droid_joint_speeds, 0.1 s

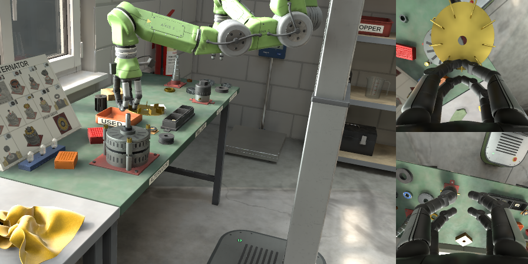R joints 34 -23 76 62 115 154 -23, 398 -412 242, 0 0 -100, -24 97 0, 23, tips 18 -19 146, 18 20 147, -18 19 146, -18 -19 147. L joints 26 -21 86 37 51 -134 -15, 446 365 209, -3 -5 -100, -77 64 0, 0, tips 19 5 145, 18 -6 146, -18 -5 145, -18 4 145. Torso joints 777. Base. Camera -118 1477 614, 27 -89 -36, -94 -32 8

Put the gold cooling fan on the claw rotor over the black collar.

[0.00, -0.01, 0.00, 0.00, 0.00, 0.00, 0.00, 0.82, 0.000, 0.000, 0.000, 0.000, 0.000, 0.000, 0.000, 0.000, 0.000, 0.000, 0.000, 0.000, -0.12, 0.64, -0.33, -0.46, 0.02, 0.03, 0.10, 1.00, 0.000, 0.000, 0.000, 0.000, 0.000, 0.000, 0.000, 0.000, 0.000, 0.000, 0.000, 0.000, 0.000, 0.000, 0.000, 0.00]
